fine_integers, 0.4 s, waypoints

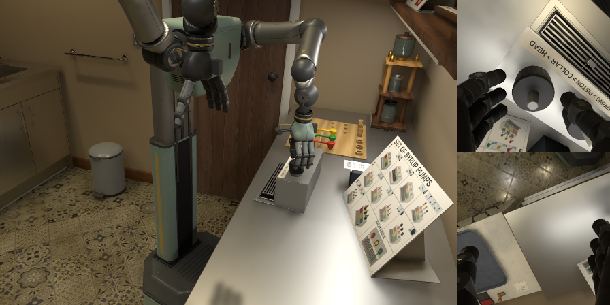R 449 -500 1320, 0 0 -100, 0 100 0, 126, tips 0 -75 145, 23 74 147, 0 74 147, -23 74 147. L 525 -58 1041, -1 0 -100, -74 67 0, 63, tips 0 41 145, 23 -40 147, 0 -40 147, -23 -39 146. Base. Camera 974 -1141 1626, -51 74 -44, 82 58 3
44923,-50021,132018,-8,-31399,-31,12610,0,-7531,14509,2303,7363,14674,0,7363,14674,-2303,7363,14674,52498,-5792,104058,12669,-28699,-42,6308,0,4085,14479,2303,-3978,14670,0,-3993,14678,-2303,-3872,14628,0,0,0

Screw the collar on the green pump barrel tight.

44929,-50021,132007,-7,-31403,-23,12610,0,-7528,14510,2303,7360,14675,0,7360,14675,-2303,7360,14675,52451,-5852,102344,12657,-28713,-37,6339,0,4054,14469,2303,-4007,14671,0,-4026,14658,-2303,-3907,14631,-1,-2,-1
